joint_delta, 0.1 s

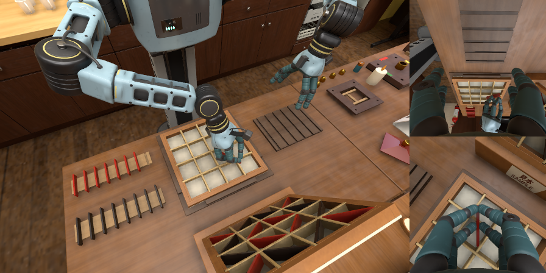R joints 93 26 -109 95 -107 51 -49, 541 -16 78, 35 26 -90, 59 -81 0, 0, tips 19 -6 130, 19 7 130, -19 9 131, -19 -9 131. L joints 105 67 -105 110 -72 76 39, 448 233 172, 0 -30 -95, 100 0 0, 112, tips 19 66 131, 19 -66 131, -19 -66 131, -19 66 131. Torso joints 679. Base. Camera 767 -214 622, -51 22 -83, 42 91 -1

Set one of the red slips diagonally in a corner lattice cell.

R465401525357555472367500t500503499i500497499m500494498r500505498 L500500500500501500500500t500500500i500500500m500500500r500500500 B500500500
